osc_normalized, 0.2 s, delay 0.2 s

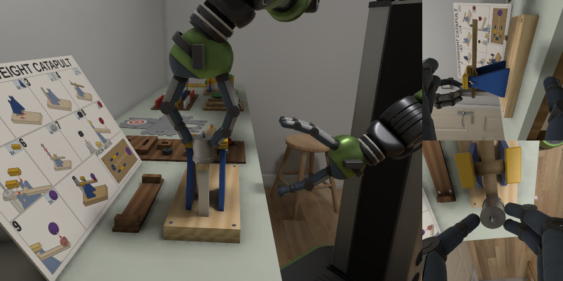R 603 15 926, 0 1 -100, -76 65 1, 30, tips 0 -25 145, 12 23 146, -12 21 146. L 394 8 838, 76 -64 -4, -3 2 -100, 126, tips 0 75 145, 12 -74 147, -12 -74 147. Base. Camera 868 399 1069, -56 -77 -31, -81 59 0

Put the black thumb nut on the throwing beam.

[0.000, 0.000, 0.000, 0.000, 0.000, 0.000, 0.44, 0.000, 0.000, 0.000, 0.000, 0.000, 0.000, 0.000, 0.000, 0.000, 0.000, 0.000, 0.000, 0.000, 0.000, 0.000, -1.00, 0.000, 0.000, 0.000, 0.000, 0.000, 0.000, 0.000, 0.000, 0.000, 0.000, 0.000, 0.000]
